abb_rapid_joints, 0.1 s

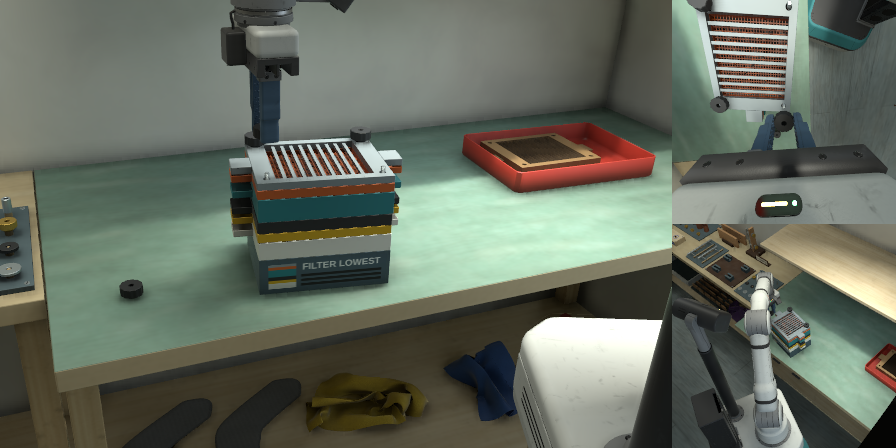R joints -67 24 89 0 67 -44, 271 511 1021, -1 0 -100, -93 -36 1, 26. Torso joints 435. Camera -539 426 1302, 90 0 -45, 1 -100 3
MoveAbsJ [-67.4,24.1,89.0,0.4,67.0,-43.9], vmax, fine, tool0;
g_MoveTo 26.2;
Set_torso [434.6];

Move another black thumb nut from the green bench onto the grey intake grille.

MoveAbsJ [-67.5,24.2,89.4,0.1,66.9,-44.4], vmax, fine, tool0;
g_MoveTo 16.3;
